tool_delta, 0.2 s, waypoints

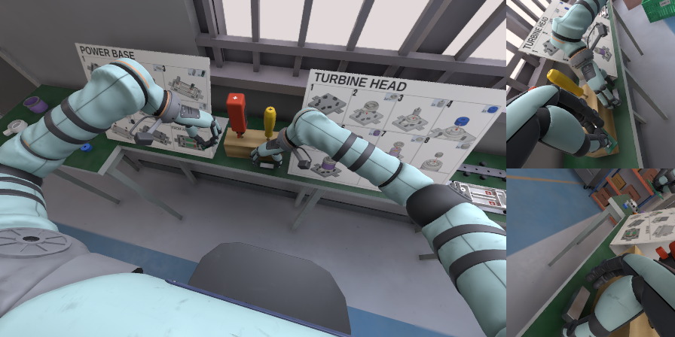R 25 516 304, 0 100 0, -98 0 17, 58, tips 13 4 105, 20 75 106, 5 75 105. L -129 379 294, 0 100 0, -96 0 -29, 8, tips 13 -28 105, 20 -48 105, 6 -49 105. Base. Head 14 52. Camera 1323, -3 87 49, 100 4 0

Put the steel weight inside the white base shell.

R501499508500500500501t500500500i500501500m500500500 L500500500500500500492t500494498i499504499m500503498 B500500500
